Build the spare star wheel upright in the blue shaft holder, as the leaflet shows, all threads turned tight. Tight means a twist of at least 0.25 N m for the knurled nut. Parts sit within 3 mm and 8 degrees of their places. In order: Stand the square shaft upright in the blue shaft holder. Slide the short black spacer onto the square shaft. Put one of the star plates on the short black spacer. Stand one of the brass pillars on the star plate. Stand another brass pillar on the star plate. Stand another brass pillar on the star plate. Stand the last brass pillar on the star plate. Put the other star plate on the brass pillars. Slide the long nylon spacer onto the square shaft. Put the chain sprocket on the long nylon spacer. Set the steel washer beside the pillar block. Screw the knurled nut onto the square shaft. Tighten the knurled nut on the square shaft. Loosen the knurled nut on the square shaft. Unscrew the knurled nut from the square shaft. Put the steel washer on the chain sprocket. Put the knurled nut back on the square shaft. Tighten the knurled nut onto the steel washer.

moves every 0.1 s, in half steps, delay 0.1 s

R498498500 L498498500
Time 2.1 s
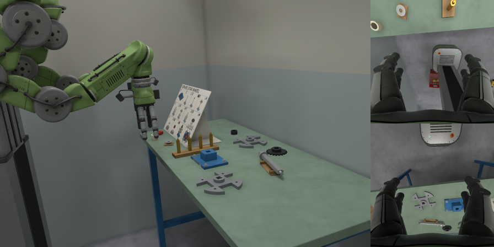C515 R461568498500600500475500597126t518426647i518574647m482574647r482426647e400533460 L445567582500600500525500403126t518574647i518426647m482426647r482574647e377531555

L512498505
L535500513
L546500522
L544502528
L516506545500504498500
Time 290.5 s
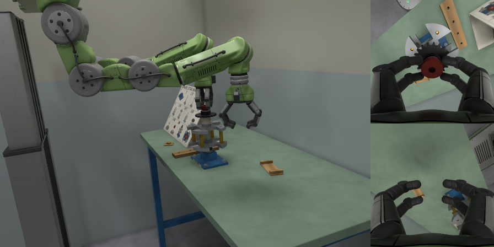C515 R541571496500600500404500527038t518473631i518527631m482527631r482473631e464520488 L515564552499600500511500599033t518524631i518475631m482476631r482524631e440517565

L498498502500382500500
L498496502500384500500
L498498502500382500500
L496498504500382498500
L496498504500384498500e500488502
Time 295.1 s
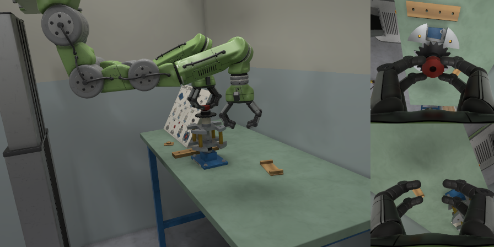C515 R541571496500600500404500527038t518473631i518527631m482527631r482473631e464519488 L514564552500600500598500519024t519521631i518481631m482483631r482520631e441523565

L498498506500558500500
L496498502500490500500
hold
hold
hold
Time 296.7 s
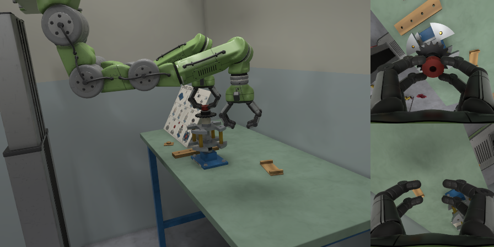C515 R541571496500600500404500526038t518473631i518527631m482527631r482473631e464519488 L514564552500600501599500483025t519522631i518481631m482483631r482520631e441524565

L496498502500494500500
L496498502500488500500
L496498502500488500500
L496498502500488500500
hold
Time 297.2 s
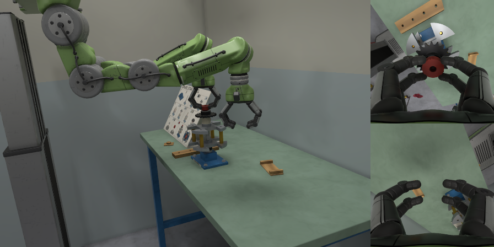C515 R541571496500600500404500527038t518473631i518527631m482527631r482473631e464519488 L514564552500600501599500490025t519522631i518481631m482482631r482520631e441523565

L496498502500496500500
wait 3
Lt500496498i500506497m500505498r500494498
L498498502500500500500t500499500i500501500m500501500r500499500
L498496502t500501500i500499500m500499500r500501500
Lt500502500i500498500m500498500r500502500
Lt500503500i500497500m500497500r500503500
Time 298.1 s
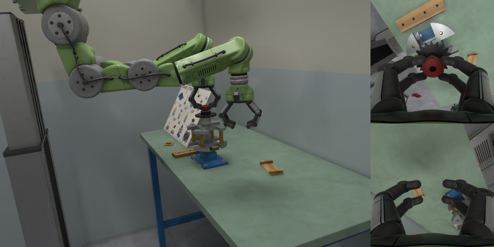C515 R541571496500600500404500526038t518473631i518527631m482527631r482473631e464519488 L514564552500600501600501492025t519522631i518481632m482482631r482521631e441523565

L496492502t500504500i500497500m500497500r500503500
L494474503i500496500m500495500r500504500
L489460511
L471466540500496500500t500500499i500497500m500496500r500501500
L450482570500492500500i500499499r500500499
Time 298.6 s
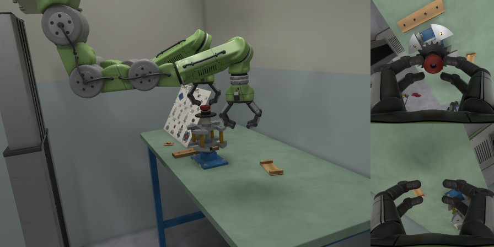C515 R541571496500600500404500526038t518473631i518527631m482527631r482473631e464519488 L514559553500600501600500492035t519527631i518476632m482477631r482525631e441520565

L434502595500492500500t500499500
L427518606498490502500
L427530608500488502500
L427536606500486502500
L429540605500486502500
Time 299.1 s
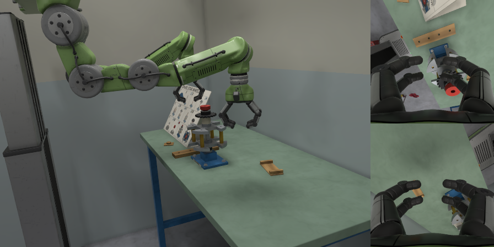C515 R541571496500600500404500526038t518473631i518527631m482527631r482473631e464519488 L498561577501600500600499501035t519526631i518475631m482475631r482525630e425526576

L431542605502486502500
L431546605502486502500
L429546605500486502500
L429546603500486502500
L431546601502486502500
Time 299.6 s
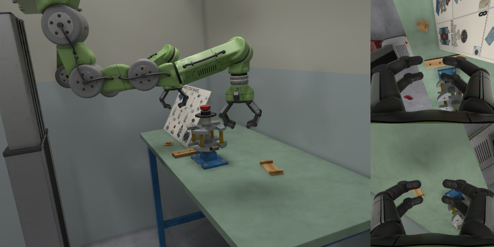C515 R541571496500600500404500527038t518473631i518527631m482527631r482473631e464519488 L479572605501600499599499514035t519526631i518475631m482475631r482525630e409537585

L436546597502488500500
L441540587502490500500
L454530566
L470518544502496500500
L484508521
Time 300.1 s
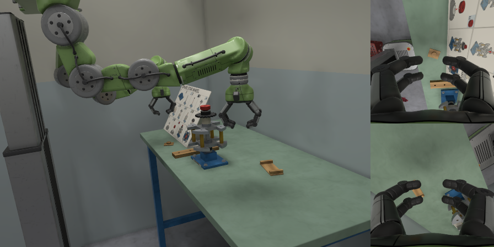C515 R541571496500600500404500527038t518473631i518527631m482527631r482473631e464519488 L463584629500600499597500524035t519526631i518475631m482475631r482525630e401546591

hold
hold
hold
hold
hold
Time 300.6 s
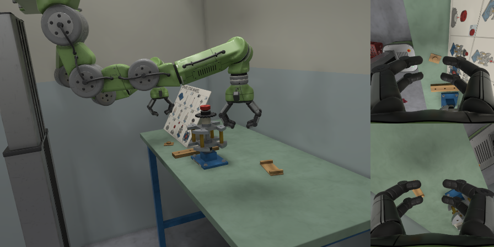C515 R541571496500600500404500527038t518473631i518527631m482527631r482473631e464519488 L461585632500600500597500525035t519526631i518475631m482475631r482525630e400547591

hold
L500500498
Le494450496
L498498498
Le492448495
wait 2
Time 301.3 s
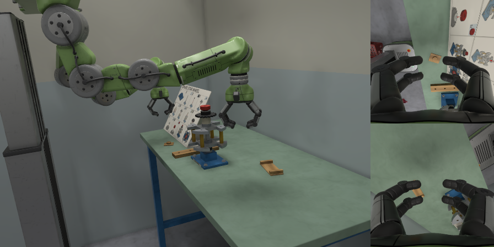C515 R541571496500600500404500527038t518473631i518527631m482527631r482473631e464519488 L462585632500600500597500525035t519526631i518475631m482475631r482525630e400547591

hold
hold
hold
hold
